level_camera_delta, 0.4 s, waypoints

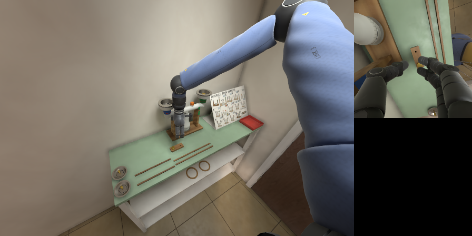R 10 582 570, 0 100 0, 13 0 -99, 22, tips 0 -23 177, 15 22 178, -15 21 178. Base. Head -8 38. Camera 716, 0 62 78, 100 0 0

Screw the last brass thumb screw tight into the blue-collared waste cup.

R460569462501458500501t500500500i500500500m500500500 B500500500 E501500
